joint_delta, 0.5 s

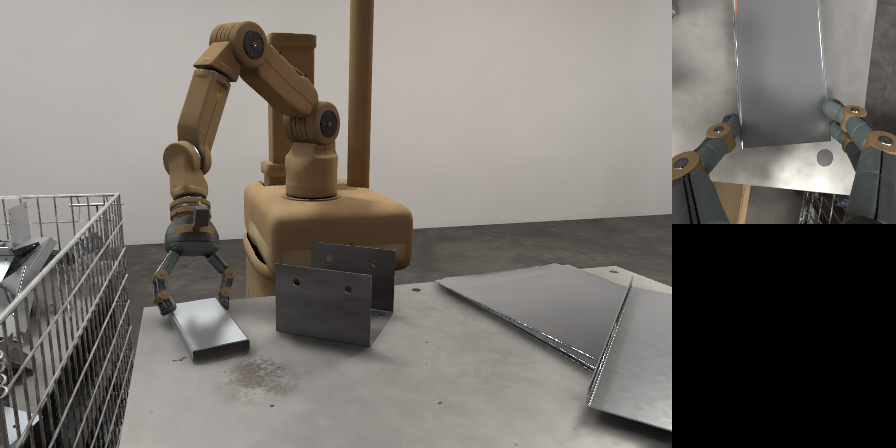R joints 53 48 107 77 31 -62, 370 -242 21, 55 0 -83, 18 -98 11, 63, tips 0 -40 122, 10 36 124, -10 41 123. Torso joints 520. Camera 1100 -249 299, -94 27 -22, 28 96 1

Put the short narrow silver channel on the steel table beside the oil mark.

R499509495505499494506t500497500i500504500m500503500
